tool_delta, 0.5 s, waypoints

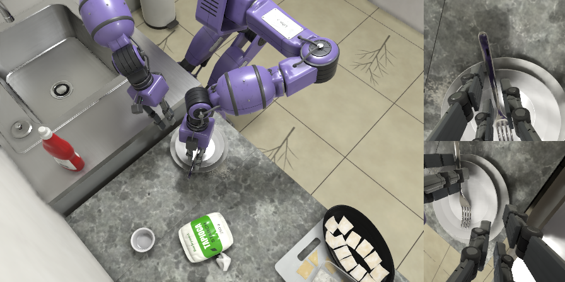R -116 927 539, 35 92 -18, -82 39 42, 12. L -28 995 436, -5 98 -21, -97 0 26, 18. Camera 1044, 2 90 44, 100 -3 0

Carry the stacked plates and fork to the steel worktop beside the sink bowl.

L495483468487497499494
